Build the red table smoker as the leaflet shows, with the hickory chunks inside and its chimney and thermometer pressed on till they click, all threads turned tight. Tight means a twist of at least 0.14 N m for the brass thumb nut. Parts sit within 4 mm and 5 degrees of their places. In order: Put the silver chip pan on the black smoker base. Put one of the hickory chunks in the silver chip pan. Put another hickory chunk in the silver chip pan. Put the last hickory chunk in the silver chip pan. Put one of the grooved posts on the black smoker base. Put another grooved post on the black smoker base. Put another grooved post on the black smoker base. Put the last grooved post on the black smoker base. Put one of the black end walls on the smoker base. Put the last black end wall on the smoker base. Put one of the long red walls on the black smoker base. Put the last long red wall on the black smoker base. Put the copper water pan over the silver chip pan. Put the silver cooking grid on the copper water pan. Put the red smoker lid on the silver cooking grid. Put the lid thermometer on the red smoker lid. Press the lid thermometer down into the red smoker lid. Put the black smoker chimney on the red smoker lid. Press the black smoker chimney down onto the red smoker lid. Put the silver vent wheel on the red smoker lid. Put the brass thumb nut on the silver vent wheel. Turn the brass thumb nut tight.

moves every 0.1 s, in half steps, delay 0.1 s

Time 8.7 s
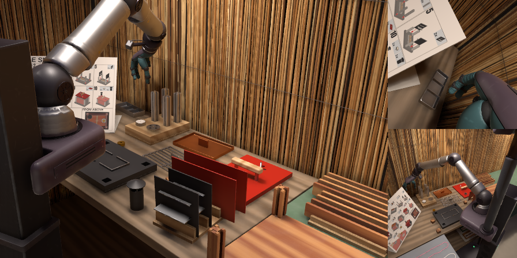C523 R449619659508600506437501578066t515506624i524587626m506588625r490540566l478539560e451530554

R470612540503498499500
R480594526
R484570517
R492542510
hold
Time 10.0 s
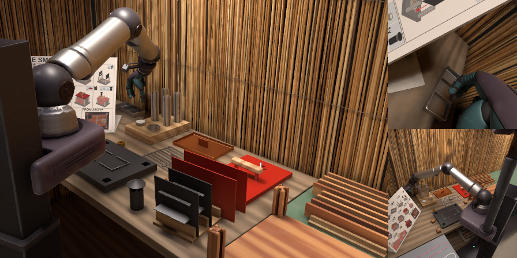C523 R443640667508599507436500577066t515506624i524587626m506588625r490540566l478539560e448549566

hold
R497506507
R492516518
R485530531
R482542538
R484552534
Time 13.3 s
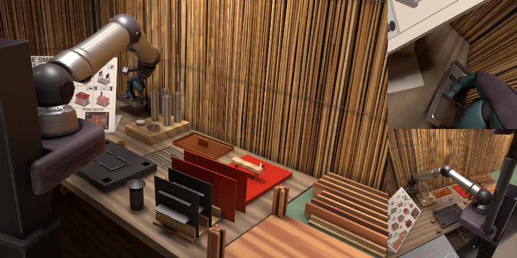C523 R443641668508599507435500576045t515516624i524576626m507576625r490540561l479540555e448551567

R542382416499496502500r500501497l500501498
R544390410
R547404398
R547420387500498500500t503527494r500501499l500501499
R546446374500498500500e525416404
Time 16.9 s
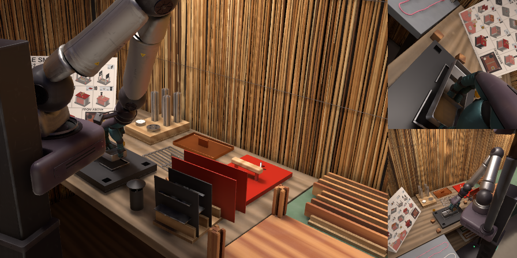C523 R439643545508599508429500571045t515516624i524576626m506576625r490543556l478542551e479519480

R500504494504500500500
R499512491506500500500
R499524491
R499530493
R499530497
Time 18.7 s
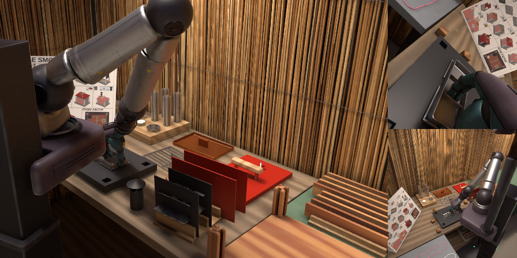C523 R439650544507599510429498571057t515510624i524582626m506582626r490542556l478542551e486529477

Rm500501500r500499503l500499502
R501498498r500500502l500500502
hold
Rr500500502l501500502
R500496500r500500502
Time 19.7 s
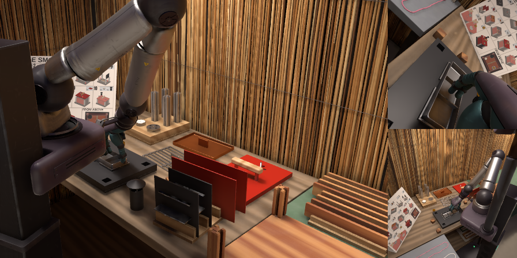C523 R440645544507599510428498569065t515507624i524587625m506587625r490541565l478539559e481522477

R552468478497456503500
R563478474495452502500
R566484471493450501500
R568490472493450501500
R568494472493448501500
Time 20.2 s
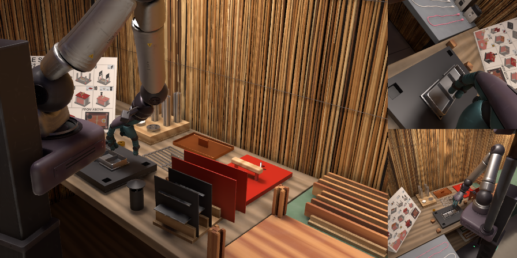C523 R450639540503599510411499546065t515507624i524587625m506587625r490540566l478539559e472511482

R568496472493450501500
R568498472494450500500
R568498472494450500500
R568500472494450500500
R567502474494450500500
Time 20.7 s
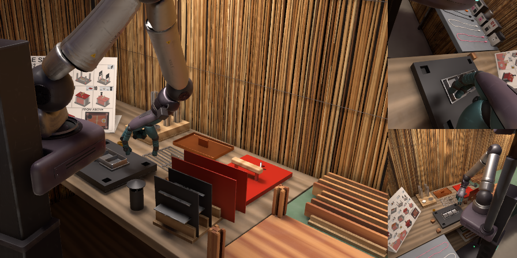C523 R463638534500600506401499512065t515507624i524587625m506587625r490540566l478539559e474513486

R567504474494450498500
R567508474494450498500
R565508473494450498500
R560512475494452498500
R553512477495456496500
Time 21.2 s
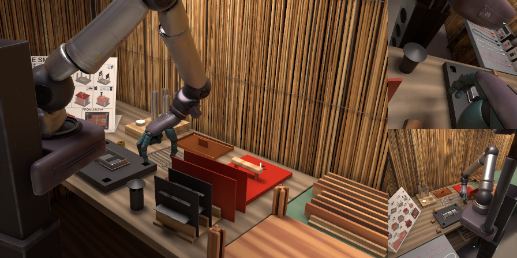C523 R477639528499600503403499477065t515507624i524587625m506587625r490540566l478539559e479518490

R540514482497466497500
R527514487497474497500
R514510493
R506506496
hold
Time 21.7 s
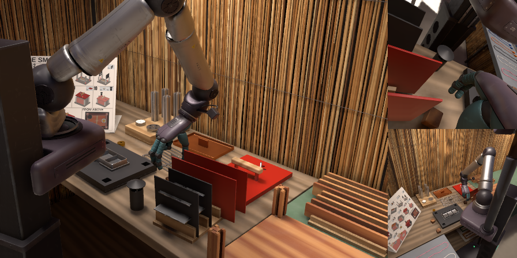C523 R485642525500600500411500455065t515507624i524587625m506587625r490540566l478539559e481521494

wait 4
R496498498
hold
hold
R496514498t500510500i500490500m500490500
R496530498t500506500i500497500m500497500r500500499
R496548498500498500500t500503500i500497500m500496500r500501500
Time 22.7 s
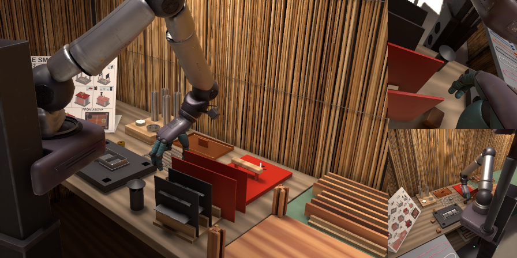C523 R485642524500600500411500454061t515508625i524585626m506585626r490540566l478539559e482521494

R498558499t500503500i500495500m500496500
R496556498i500495500r500500501
R498546499t500504500i500495500
R499528497t500505499i499497499m500497499r500500499
R498514499t501515498i499492499m500492498r500500497l501500498
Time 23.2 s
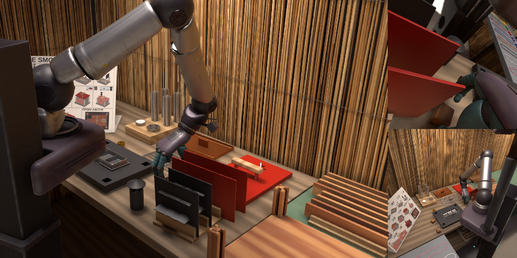C523 R485653524500600500412500453046t515516625i524577626m506577626r490540566l478540559e487529497

Rt500501500i500501500m500499500r500500499l501500500
Ri500502501m500502501r500500501
Rm500504501
Ri500501500
Rt500505500i500494500m500495500
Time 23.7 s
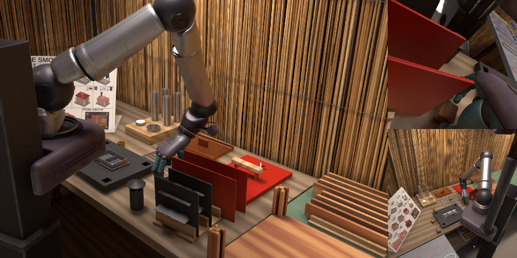C523 R485655524500600500412500453043t515518624i523576626m506576625r490540566l479539559e487530497

hold
Ri500494500m500495500
Rt500504500i500494500m500495500
Rt500504500i500494500m500495500
Rt500501500i500496500m500495500
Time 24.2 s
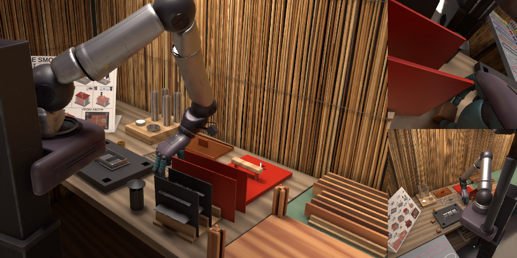C523 R485655524500600500412500453030t515524624i524569626m506569626r490540566l479539559e487530497

Rt500502499m500499499
Rt501508498i500496498m500498498r500500499l500500499
Rt501514497i499494498m500496498r500500497l500500497
Rt501515497m500495498
R498488499t501513497i499493498r500500497
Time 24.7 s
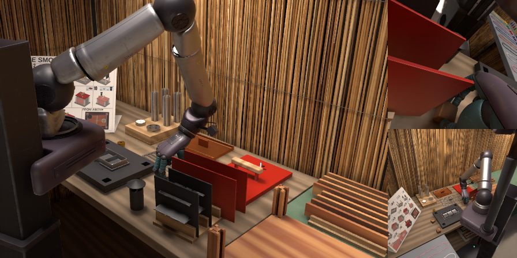C523 R485655524500600500412500453028t515525624i524567625m507568625r490540564l479540557e487530497

R496472498500498500500m499494498r500500497l501501498
R485450505500494500500l501501498
R465434511500490500500r500500497l501501498
R439426522500486500500r500500497l500500498
R411430532500482500500
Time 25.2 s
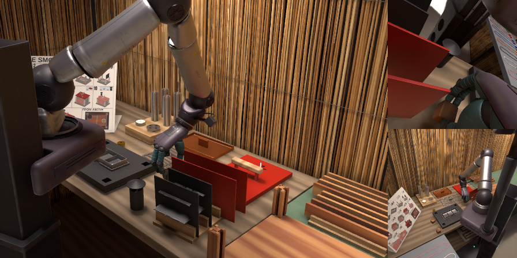C523 R482647526500600500413500450027t515525624i524567625m506568625r490540560l479541554e484525497

R391440539500480500500r500501497l500500498
R379454545500478500500
R374466547500478500500
R372474547500478500500r499501499l500501499
R375484545500480500500
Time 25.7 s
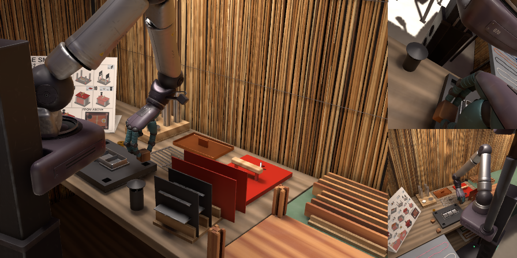C523 R461637535501600500421500438027t515525624i524567625m506568625r490541557l479541552e475515503

R385492541500482500500
R404502534499484502500r500502499
R429510525501488503500
R453512515501492503500
hold
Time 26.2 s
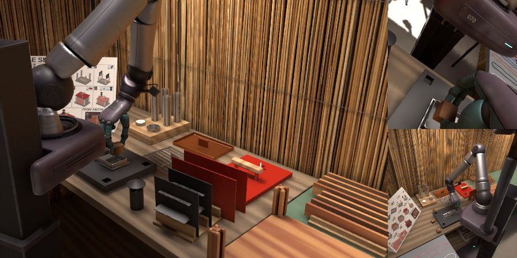C523 R441636543500600499429500429027t515525624i524567625m506568625r490543556l478542551e471514514

R489504500500498500500
hold
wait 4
R501498498
R503498499
hold
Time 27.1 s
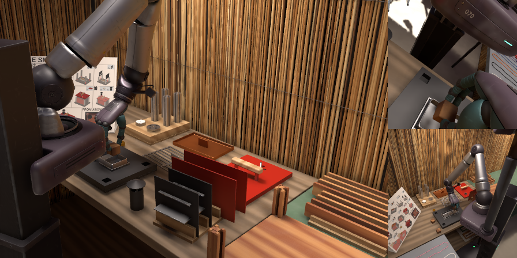C523 R439637544500600499430500429027t515525624i524567625m506568625r490543556l478542551e471515517

R501500498
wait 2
R501504498503504499500
R501512498503506499500
R501522498
R501532498
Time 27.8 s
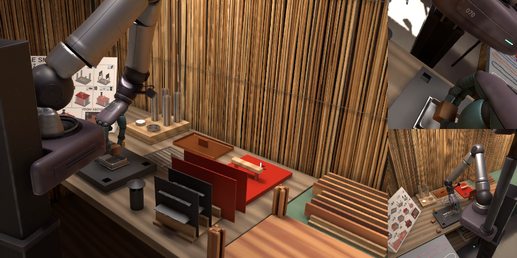C523 R439638544501600500429501430027t515525624i524567625m506568625r490543556l478542551e471516516

R498538499
R499540497
R499530497501500498500t502513497m500495499
R499518497
hold
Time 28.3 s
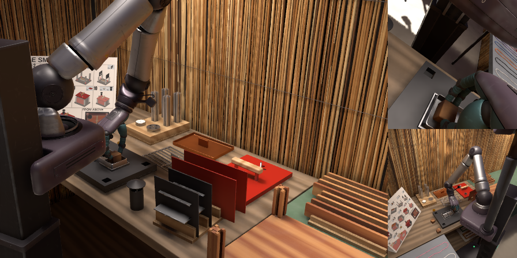C523 R439645544501600500428501430027t515525624i524567625m506568625r490543556l478542551e474521520

hold
hold
hold
Rt501507499i499496499m500497499
Rt499500500i500499500m500499500
Rt500498500i500502500m500502500
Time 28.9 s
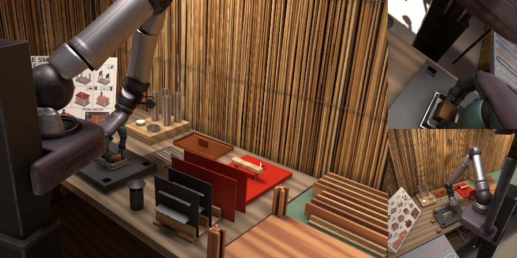C523 R439646544501600501428501430028t515524624i523567625m506568625r490543556l478542551e474521521

Rt500496500i500504500m500505500
Rt500493500i500509500m500509500r500499502l500499501
Rt500494500m500507500r500500504l500499504
Rt500497500i500505500r500499504l500499503
Rr500497504l501499505
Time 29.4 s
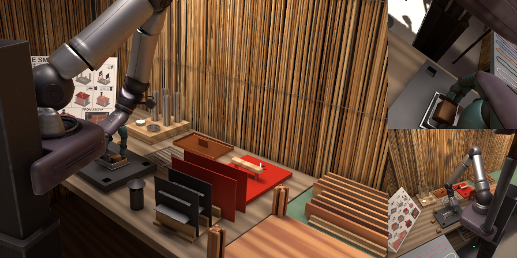C523 R439646544501600501428501430044t515517624i524576625m506576625r490543559l478541553e474521521

Rr500497504l500500503
Rr500499504l500500503
Rr500501503l500500502
R501496498r500500502
R499486497r500500502
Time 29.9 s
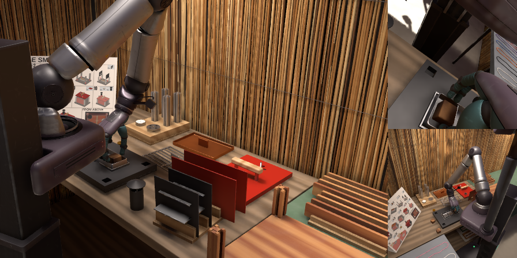C523 R439646544501600501428501430044t515517624i524576625m506577625r490541564l478540558e474521521

R499470497l501499501
R486454503
R463444511
R432450522
R404464532
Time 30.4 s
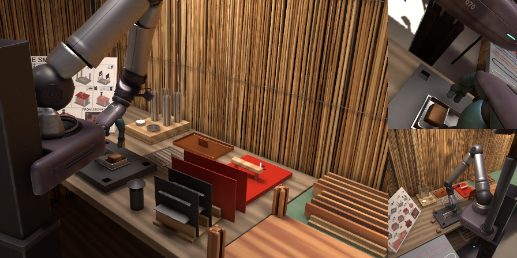C523 R436639545501600501428502430044t515517624i524576625m506577625r490540566l479539559e471517518

R384478539499500502500e461496557
R373490540
R368498541
R368504541
R368508541501498503500
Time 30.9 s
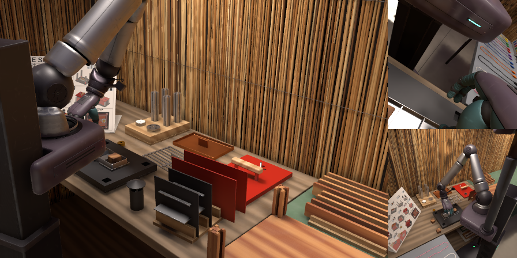C523 R413635554501600500428501430044t515517624i524576625m506577625r490540566l479539559e464516529

R368512541
R375516539
R386520535
R409524527
R433526520
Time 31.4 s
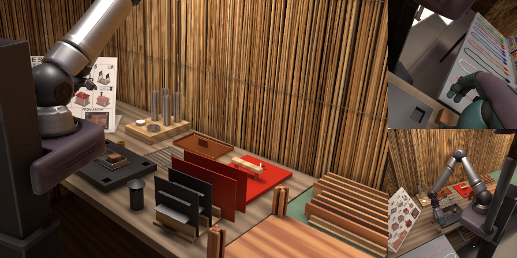C523 R388639563501600500429500430044t515517624i524576625m506577625r490540566l479539559e454522546

R459522511
R479514504
hold
hold
hold
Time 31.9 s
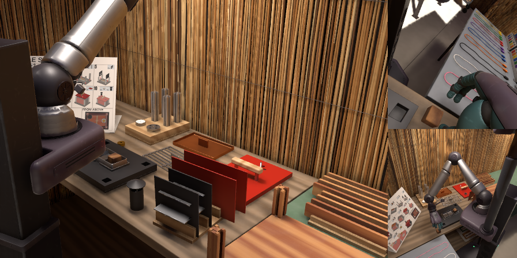C523 R381642566500600500429500430044t515517624i524576625m506577625r490540566l479539559e449527554

R502514494
R502530494
R503548493
R504558495
R502554494
R502544496500500500500
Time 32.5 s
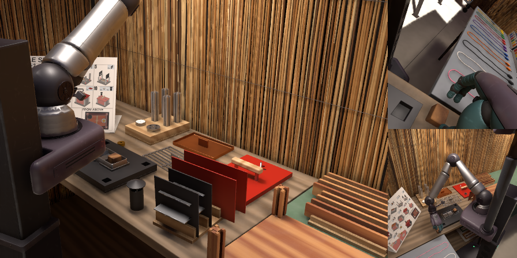C523 R381649565500600500429500430044t515517624i524576625m506577625r490540566l479539559e449531557

R502528496
hold
hold
hold
hold
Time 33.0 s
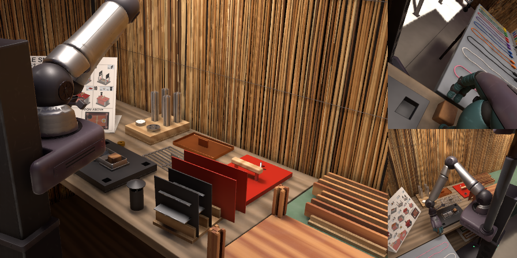C523 R382655565500600500429500430044t515517624i524576625m506577625r490540566l479539559e448536560

Rt500505500i500495500m500495500
hold
Rt500505500i500495500m500495500
Rt500504500i500495500m500495500
Rt500504500i500495500m500495500
Rt500504500i500495500m500495500
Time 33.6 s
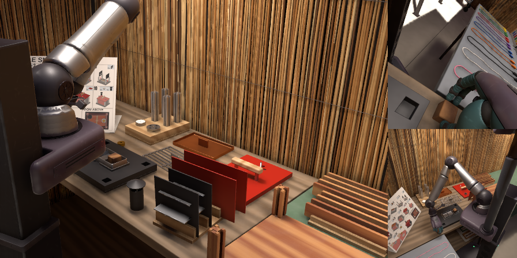C523 R382655565500600500429500430031t515523624i524570625m506570625r490540566l479539559e448536560

Rt500499500i500497500m500495500
Rt500504499m500498499
Rt501510498i499497499m500497498r500500498l500500498
Rt501516497i499495499m500496498r500500497
R503490499t501514497i499494498l501500497
R503472497t501514497i500493498m500493498r500500497
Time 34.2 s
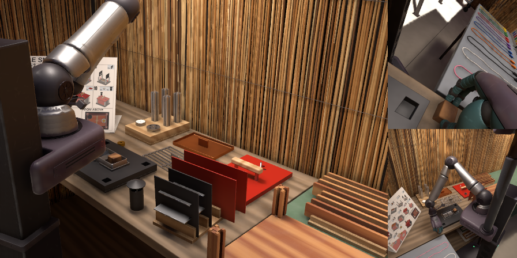C523 R382655565500600500429500430028t515525624i523567626m506567625r490540564l479539558e448536560

R517450496t501513497r500500497l501501498
R539430495l500500498
R568424493r500500497l500500498e538438434
R597430491e547440422
R617442490498498499500r500501497l500501498
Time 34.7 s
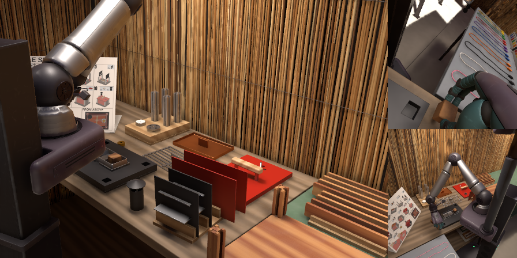C523 R387645565500600500429500430027t515525624i524567625m507567625r490540560l479539555e452528553

R631456487
R631468487
R624480489500498500500r500501498l500501498
R604492489
R579504492
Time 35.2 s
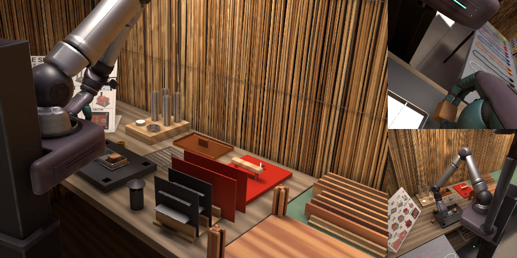C523 R411636562500600500430500429027t515525624i524567625m507567625r490541557l479541552e462520536

R552508496r499502499
R528506496
hold
hold
hold
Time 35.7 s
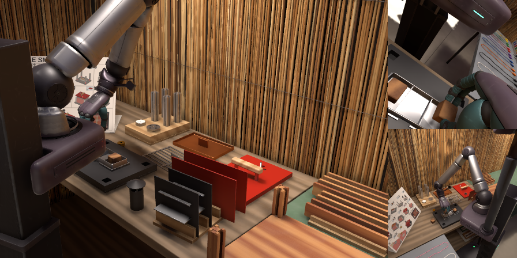C523 R422637561500600500430500429027t515525624i524567625m507567625r490543556l478541551e466520532

hold
R498506499501500498500
R498512499503502497500
R498524499
R501532498
R501538498
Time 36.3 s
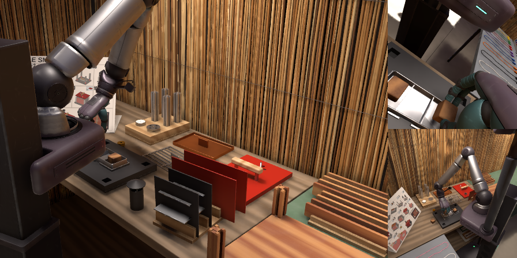C523 R422640561501600501429502429027t515525624i524567625m507567625r490543556l478541551e466521533

R501538498
R499528497
Rt502514497l500501500
hold
hold
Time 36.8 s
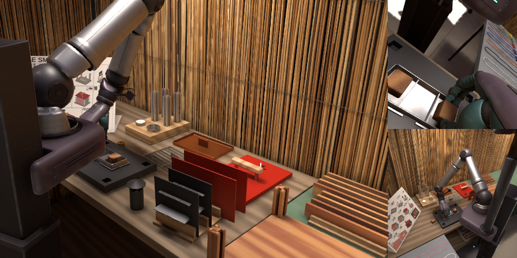C523 R422646561501600501429502429027t515525624i524567625m507567625r490543556l478542551e468525536

hold
Rt501507498i499496499m500497499
Rt499500500i500499500m500500501
Rt500498500i500502500m500502500
Rt500496500i500505500m500504500
Rt500493500i500509500m500509499r500499502l500499502
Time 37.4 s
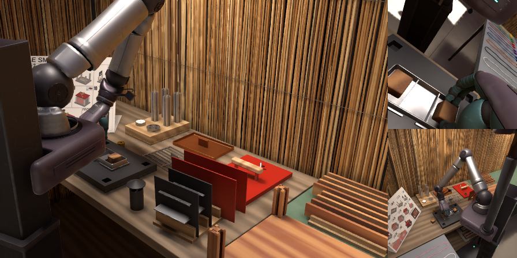C523 R422646561501600501429502429031t515523625i524568625m507569626r490543556l478542551e468525536

Rr501496504l500499503
Rt500497500m500505500r500499505l501498505
Rr500499503l501497504
Rr500501505l501498504
Rl501499504
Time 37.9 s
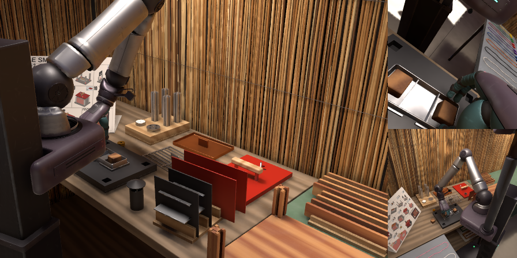C523 R422646561501600501429502429045t515517625i524577626m507577625r490541561l478539556e468525536

R501498498
R501496498r500500502
R501486498
R501468498r500499501
R489454511500498500500r500499501
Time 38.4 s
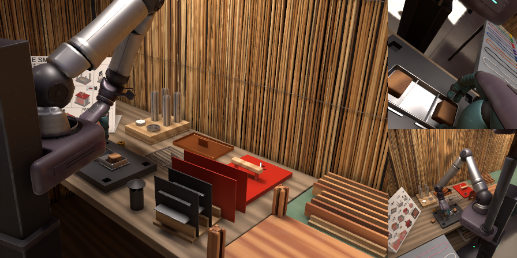C523 R422645561501600501429502429045t515517625i524577626m507577625r490541565l479539559e468525536

R472450532499492502500m499500500
R449460561499484502500
R429480583497478501500
R420498594497474501500
R419514592498476499500
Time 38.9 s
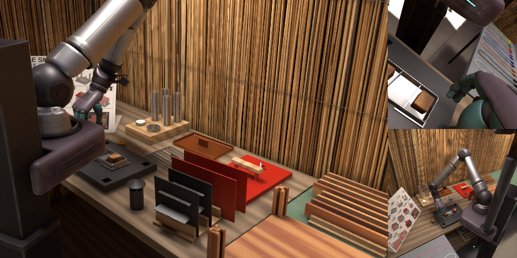C523 R414637571500600500436501423045t515517625i524577626m506577625r490540566l479539559e463523539

R432522576500478500500
R452526554500484500500
R471524533502490501500
hold
R493506506502498501500
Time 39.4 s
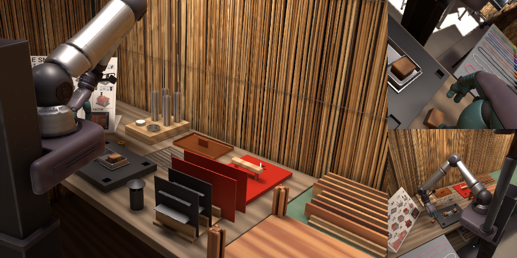C523 R403642585500600500446500416045t515517625i524577626m506577625r490540566l479539559e454534555

R498502499
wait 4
R502498496
hold
hold
R502512494500498500500
R502528494
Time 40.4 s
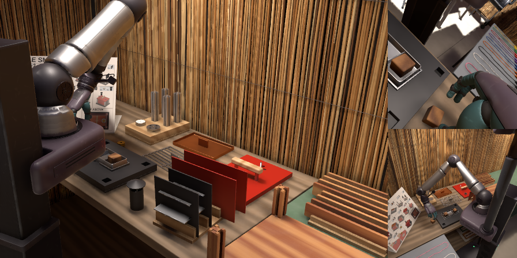C523 R403642585500600500446500416045t515517625i524577626m506577625r490540566l479539559e454535556

R502546494
R502556494
R502554494
R502546496
R501528498
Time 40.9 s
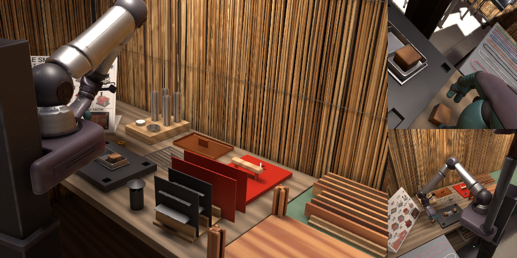C523 R403651585500600500447500415045t515517625i524577626m506577625r490540566l479539559e454540559

R501514498
hold
hold
hold
Rt500505500i499494500m500495500
hold
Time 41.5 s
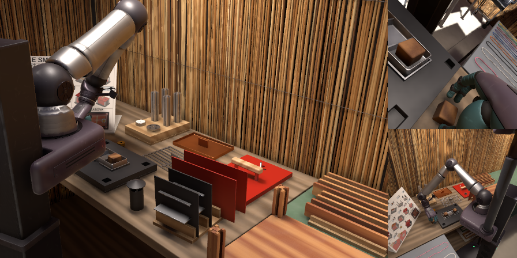C523 R403655585500600500447500415045t515517625i524577626m506577625r490540566l479539559e454542560

Rt500505500i500494500m500495500
Rt500505500i500494500m500495500
Rt500504500i500494500m500495500
Rt500505500i500494500m500495500
Rt500500499i500499500m500495500
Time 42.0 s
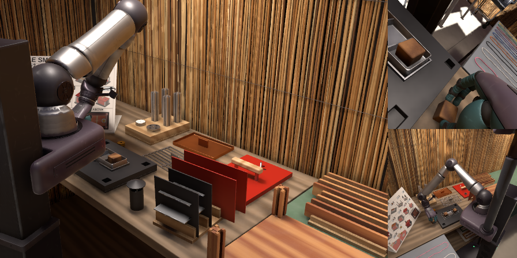C523 R403655585500600500447500415030t515523625i524568626m506569625r490540566l479539559e454542560

Rt500504499i500497499m500499499
Rt501510498i499495499m500497499r500500498l500501499
Rt501515497i499493498m500496498r500500497l500500497
R501496498t501515497m500495498l501500497
R502482496i499492498m500494498r500500497l501500497
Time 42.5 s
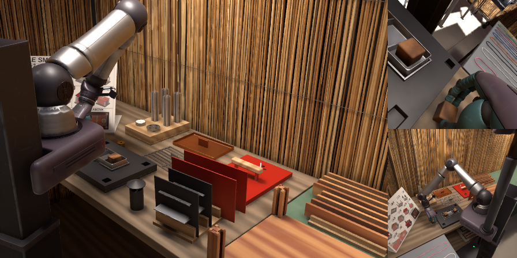C523 R403655585500600500447500415028t515524624i524567626m506567625r490540564l479539558e454542560

R502464494500502500500r500500497l501501497
R511440485500504500500
R522422474500508500500r500500497l500500498
R541414454500512500500l500500498
R557418437500514500500r500501497l500500498
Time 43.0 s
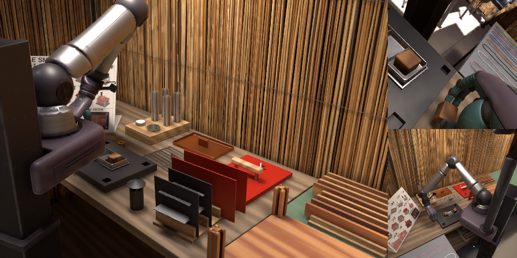C523 R404647583500600500445500416027t515524624i524566626m506567625r491540560l479540554e455536556

R572432420500516500500
R581446410500516500500
R585464405500516500500t502514497r499501499l500501499e536436398
R586478403498516499500e530446402
R579494409498514499500e526462416
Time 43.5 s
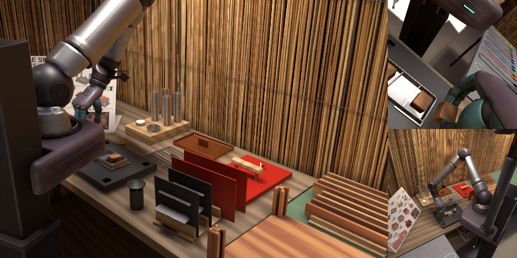C523 R417634568500600501437501423027t515524624i524566626m506567625r490541557l479540552e463521537

R570508421498512499500r500501499l500501499e526478433
R551522441500510500500e523494460
R533528462500508500500
R517522479
hold
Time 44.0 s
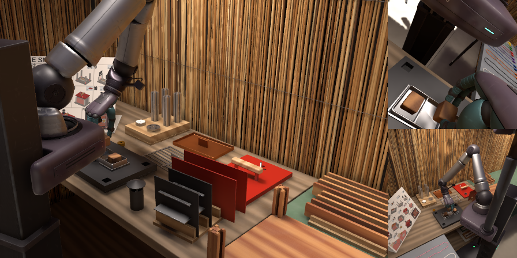C523 R430635553500600500430500428027t515524624i524566626m506567625r490542556l478542551e468516524

hold
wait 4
R498500499
hold
hold
hold
